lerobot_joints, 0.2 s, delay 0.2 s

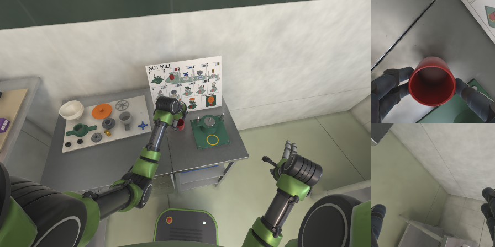R joints 29 -21 141 0 -108 0, 388 -391 141, 69 -38 -62, 55 -30 78, 126, tips 0 -75 146, 12 74 147, -12 74 147. L joints -14 14 95 13 -71 160, 593 71 59, 0 0 -100, 83 -55 0, 49, tips 0 33 145, 12 -33 146, -12 -33 146. Torso joints 720. Base. Camera 103 4 813, 54 4 -84, 7 -100 0
{"right_j1.pos": 29.2, "right_j2.pos": -20.6, "right_j3.pos": 140.6, "right_j4.pos": 0.1, "right_j5.pos": -108.4, "right_j6.pos": -0.4, "right_grip.pos": 100, "right_thumb_x.pos": 0.0, "right_thumb_y.pos": -74.9, "right_thumb_z.pos": 145.6, "right_index_x.pos": 11.5, "right_index_y.pos": 73.7, "right_index_z.pos": 146.7, "right_middle_x.pos": -11.5, "right_middle_y.pos": 73.7, "right_middle_z.pos": 146.7, "left_j1.pos": -13.7, "left_j2.pos": 14.2, "left_j3.pos": 94.7, "left_j4.pos": 13.4, "left_j5.pos": -70.8, "left_j6.pos": 159.9, "left_grip.pos": 39, "left_thumb_x.pos": 0.0, "left_thumb_y.pos": 33.2, "left_thumb_z.pos": 144.9, "left_index_x.pos": 11.5, "left_index_y.pos": -33.5, "left_index_z.pos": 146.3, "left_middle_x.pos": -11.5, "left_middle_y.pos": -32.7, "left_middle_z.pos": 146.3, "t1.pos": 720.1, "forward.pos": 0.0, "left.pos": 0.0, "turn_left.pos": 0.0}

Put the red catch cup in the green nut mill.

{"right_j1.pos": 29.2, "right_j2.pos": -20.6, "right_j3.pos": 140.6, "right_j4.pos": 0.1, "right_j5.pos": -108.4, "right_j6.pos": -0.5, "right_grip.pos": 100, "right_thumb_x.pos": 0.0, "right_thumb_y.pos": -74.8, "right_thumb_z.pos": 145.6, "right_index_x.pos": 11.5, "right_index_y.pos": 73.6, "right_index_z.pos": 146.8, "right_middle_x.pos": -11.5, "right_middle_y.pos": 73.6, "right_middle_z.pos": 146.8, "left_j1.pos": -13.7, "left_j2.pos": 14.5, "left_j3.pos": 95.9, "left_j4.pos": 13.3, "left_j5.pos": -72.3, "left_j6.pos": 160.3, "left_grip.pos": 27, "left_thumb_x.pos": 0.0, "left_thumb_y.pos": 23.1, "left_thumb_z.pos": 142.7, "left_index_x.pos": 11.5, "left_index_y.pos": -23.7, "left_index_z.pos": 144.5, "left_middle_x.pos": -11.5, "left_middle_y.pos": -24.3, "left_middle_z.pos": 144.7, "t1.pos": 720.1, "forward.pos": 0.0, "left.pos": 0.1, "turn_left.pos": 0.0}
